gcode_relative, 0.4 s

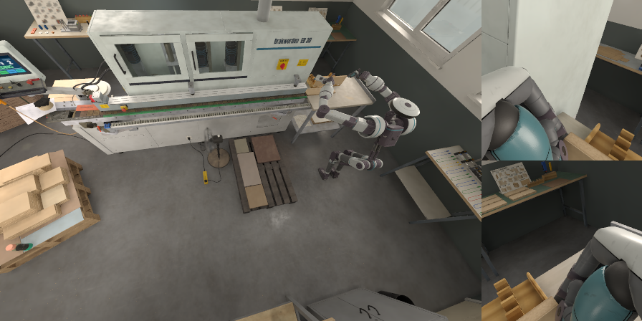R 1008 -57 1060, 47 47 -75, 70 -72 -2, 0, tips 30 54 100, 25 65 155, 9 54 93. L 973 400 1053, 63 -32 -71, -54 -83 -11, 0, tips 30 -55 100, 24 -69 156, 9 -55 93. Base. Camera -754 1813 2396, 43 -14 -89, -15 -99 9

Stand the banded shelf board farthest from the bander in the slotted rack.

T1 G91 G1 X60.4 Y2.8 Z19.4
T2 G91 G1 X61.0 Y2.9 Z19.3
